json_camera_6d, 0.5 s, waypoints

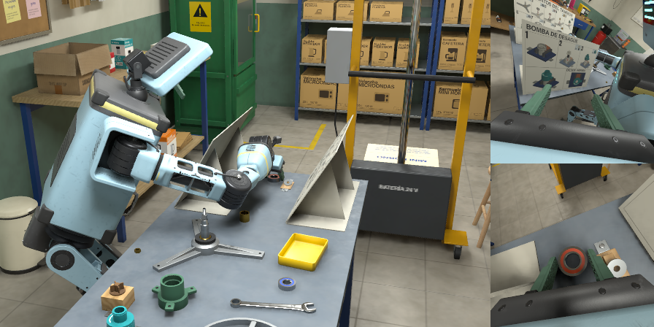R 110 47 2183, 27 54 80, 90 15 -40, 57. L -282 -271 2226, 48 69 -54, -73 -3 -69, 77. Base. Camera 847, 0 -93 -36
{"right": {"position": [0.110, 0.047, 2.183], "rotation": [0.336, -0.831, 0.443, 0.902, 0.149, -0.405], "gripper": 0.057}, "left": {"position": [-0.282, -0.271, 2.226], "rotation": [0.490, -0.723, -0.487, -0.728, -0.031, -0.685], "gripper": 0.077}, "base": [0.000, 0.000, 0.000]}

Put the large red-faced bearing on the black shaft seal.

{"right": {"position": [0.110, 0.026, 2.174], "rotation": [0.346, -0.829, 0.439, 0.897, 0.154, -0.415], "gripper": 0.037}, "left": {"position": [-0.282, -0.271, 2.226], "rotation": [0.490, -0.723, -0.487, -0.728, -0.032, -0.685], "gripper": 0.077}, "base": [0.000, 0.000, 0.000]}
